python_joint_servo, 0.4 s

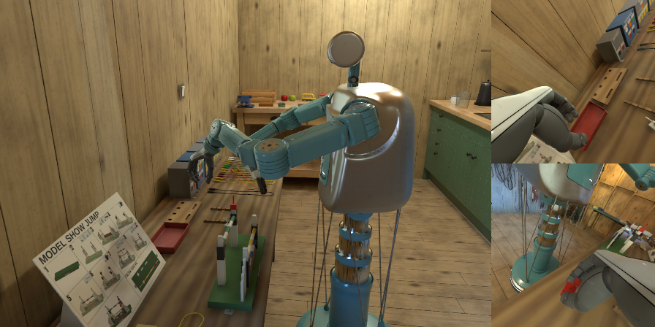R joints 68 42 -95 63 121 -78 -94, 393 -278 69, -29 -10 -95, -33 95 0, 17, tips 15 30 124, 20 62 125, 4 62 125. L joints 76 32 -71 91 52 -68 38, 581 120 260, 0 1 -100, -94 34 1, 33, tips 15 -23 124, 21 -71 125, 4 -71 125. Torso joints 365. Base. Camera 242 1380 725, 13 -94 -30, -99 -14 -1
right.servo_j([1.185, 0.739, -1.663, 1.096, 2.117, -1.362, -1.646])
right.gripper.move(0.017)
right.move_thumb(0.015, 0.030, 0.124)
right.move_index(0.020, 0.062, 0.125)
right.move_middle(0.004, 0.062, 0.125)
left.servo_j([1.320, 0.566, -1.244, 1.594, 0.906, -1.195, 0.662])
left.gripper.move(0.033)
left.move_thumb(0.015, -0.023, 0.124)
left.move_index(0.021, -0.071, 0.125)
left.move_middle(0.004, -0.071, 0.125)
torso.move(0.365)
base.move(0.000, 0.000, 0.000)

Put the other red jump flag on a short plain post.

right.servo_j([1.233, 0.855, -1.626, 1.381, 2.129, -1.204, -1.296])
right.gripper.move(0.002)
right.move_thumb(0.016, 0.045, 0.120)
right.move_index(0.020, 0.053, 0.122)
right.move_middle(0.004, 0.056, 0.123)
left.servo_j([1.319, 0.566, -1.244, 1.592, 0.905, -1.194, 0.661])
left.move_middle(0.004, -0.070, 0.125)
